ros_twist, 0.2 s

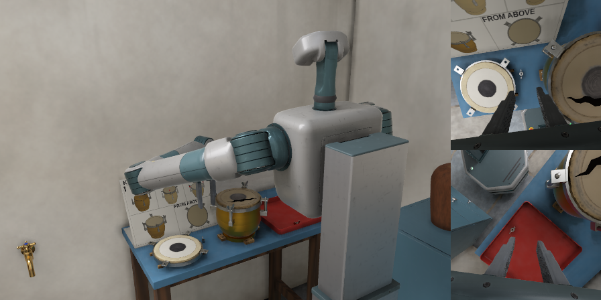R 522 -229 190, 0 0 -100, 86 51 0, 46. L 569 149 191, 0 0 -100, -2 -100 0, 46. Base. Camera -806 794 950, 83 -45 -33, -48 -88 -3

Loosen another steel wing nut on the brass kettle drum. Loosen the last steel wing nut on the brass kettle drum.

right_twist: {linear: {x: 0.072, y: 0.076, z: 0.120}, angular: {x: 0.00, y: 0.01, z: -1.45}}
right_gripper: {position: 0.046}
left_twist: {linear: {x: -0.033, y: -0.025, z: 0.108}, angular: {x: 0.00, y: -0.01, z: -2.01}}
left_gripper: {position: 0.046}
cmd_vel: {linear: {x: 0.000, y: 0.000}, angular: {z: 0.00}}
